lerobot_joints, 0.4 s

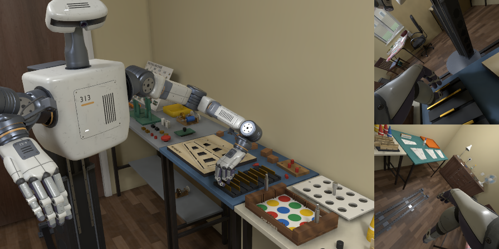R joints 35 80 -6 126 -103 89 -143, 444 -368 369, 0 0 -100, 100 0 0, 96, tips 15 -12 123, 21 106 124, 4 106 125, -13 107 122, -28 104 102. L joints -10 66 -7 97 104 -86 -106, 322 400 40, -2 -6 -100, 32 95 -6, 12, tips 15 -33 124, 24 -61 126, 6 -60 125, -10 -40 66, -21 -39 60. Torso joints 728. Base. Camera 1075 -665 751, -62 71 -34, 76 65 -5
{"right_j1.pos": 34.7, "right_j2.pos": 80.1, "right_j3.pos": -6.1, "right_j4.pos": 126.4, "right_j5.pos": -102.9, "right_j6.pos": 89.1, "right_j7.pos": -143.2, "right_grip.pos": 100, "right_thumb_x.pos": 14.9, "right_thumb_y.pos": -12.0, "right_thumb_z.pos": 123.1, "right_index_x.pos": 21.1, "right_index_y.pos": 105.6, "right_index_z.pos": 124.2, "right_middle_x.pos": 3.9, "right_middle_y.pos": 106.3, "right_middle_z.pos": 125.3, "right_ring_x.pos": -12.5, "right_ring_y.pos": 106.7, "right_ring_z.pos": 121.6, "right_little_x.pos": -28.1, "right_little_y.pos": 104.4, "right_little_z.pos": 102.2, "left_j1.pos": -9.9, "left_j2.pos": 66.4, "left_j3.pos": -6.6, "left_j4.pos": 96.6, "left_j5.pos": 104.2, "left_j6.pos": -86.4, "left_j7.pos": -105.8, "left_grip.pos": 13, "left_thumb_x.pos": 14.9, "left_thumb_y.pos": -33.1, "left_thumb_z.pos": 124.4, "left_index_x.pos": 23.7, "left_index_y.pos": -60.7, "left_index_z.pos": 125.6, "left_middle_x.pos": 6.0, "left_middle_y.pos": -60.2, "left_middle_z.pos": 124.9, "left_ring_x.pos": -9.8, "left_ring_y.pos": -40.2, "left_ring_z.pos": 65.9, "left_little_x.pos": -21.3, "left_little_y.pos": -39.2, "left_little_z.pos": 59.7, "t1.pos": 728.0, "forward.pos": 0.0, "left.pos": 0.0, "turn_left.pos": 0.0}

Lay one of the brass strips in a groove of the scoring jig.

{"right_j1.pos": 34.7, "right_j2.pos": 80.1, "right_j3.pos": -6.1, "right_j4.pos": 126.4, "right_j5.pos": -103.0, "right_j6.pos": 89.2, "right_j7.pos": -143.2, "right_grip.pos": 100, "right_thumb_x.pos": 14.9, "right_thumb_y.pos": -12.0, "right_thumb_z.pos": 123.1, "right_index_x.pos": 21.1, "right_index_y.pos": 105.6, "right_index_z.pos": 124.3, "right_middle_x.pos": 3.9, "right_middle_y.pos": 106.3, "right_middle_z.pos": 125.3, "right_ring_x.pos": -12.6, "right_ring_y.pos": 106.7, "right_ring_z.pos": 121.6, "right_little_x.pos": -28.1, "right_little_y.pos": 104.3, "right_little_z.pos": 102.2, "left_j1.pos": -9.3, "left_j2.pos": 65.6, "left_j3.pos": -7.4, "left_j4.pos": 95.7, "left_j5.pos": 103.4, "left_j6.pos": -86.3, "left_j7.pos": -106.3, "left_grip.pos": 13, "left_thumb_x.pos": 14.9, "left_thumb_y.pos": -32.9, "left_thumb_z.pos": 124.5, "left_index_x.pos": 24.1, "left_index_y.pos": -60.9, "left_index_z.pos": 125.0, "left_middle_x.pos": 6.0, "left_middle_y.pos": -60.4, "left_middle_z.pos": 125.0, "left_ring_x.pos": -9.9, "left_ring_y.pos": -39.5, "left_ring_z.pos": 65.8, "left_little_x.pos": -20.6, "left_little_y.pos": -39.2, "left_little_z.pos": 59.3, "t1.pos": 728.0, "forward.pos": 0.0, "left.pos": 0.0, "turn_left.pos": 0.0}
